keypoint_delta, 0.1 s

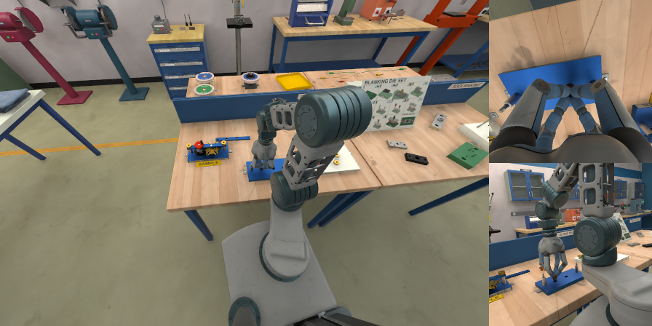R 83 627 458, 0 100 0, -66 0 75, 7, tips 0 -13 155, 13 0 154, 0 13 155, -13 0 154. Base. Camera 683, 0 80 60, 100 0 0

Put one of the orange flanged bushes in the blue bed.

R500503500495500505505500495t500521486i468500475m500466473r532500475 B500500500
